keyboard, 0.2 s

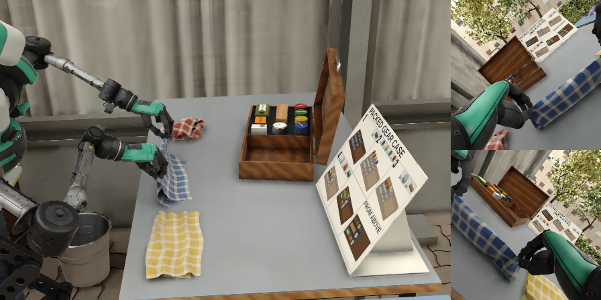R -216 786 1378, 36 93 11, 89 -38 24, 0, tips 16 39 125, 25 51 126, 6 52 126, -10 43 56, -22 42 51. L -222 778 1619, 36 93 -5, -92 37 12, 0, tips 16 -42 122, 23 -55 125, 6 -54 123, -10 -43 56, -22 -42 51. Base. Camera 1702, -1 46 89, 100 3 0

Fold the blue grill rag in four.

R> a1
